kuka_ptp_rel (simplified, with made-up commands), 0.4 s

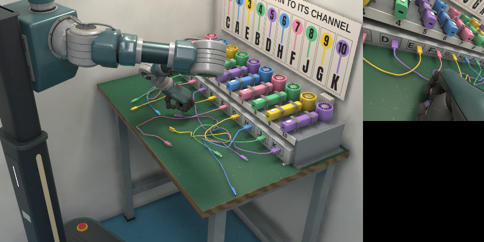R joints 83 53 -120 127 -147 85 -37, 431 -188 23, 8 15 -99, 64 -77 -7, 11, tips 18 28 106, 17 66 108, 7 44 74, -10 40 66, -21 39 60. Torso joints 701. Base. Camera -626 -1095 892, 64 54 -55, 65 -76 0

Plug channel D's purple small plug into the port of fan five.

PTP_REL {A1 2.34, A2 5.59, A3 -3.79, A4 2.15, A5 -6.85, A6 -9.78, A7 -12.98}
